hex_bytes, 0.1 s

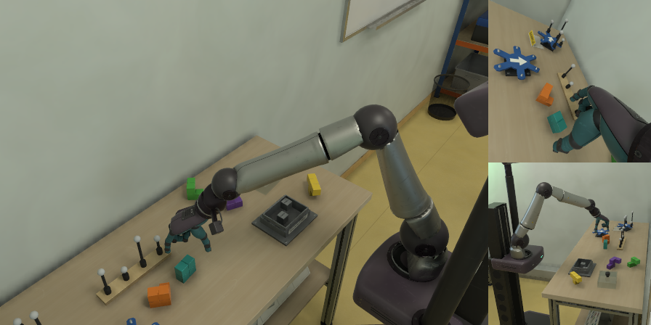R -153 868 720, 1 100 0, -100 1 -4, 62, tips 15 -6 124, 16 99 125, 6 44 74, -10 40 66, -21 39 60. Base. Camera 1008, 0 63 78, 100 1 0

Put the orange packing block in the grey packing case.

8978D383E7FC80A7AD5B5800800800800800800800800800800800800800800800800800800
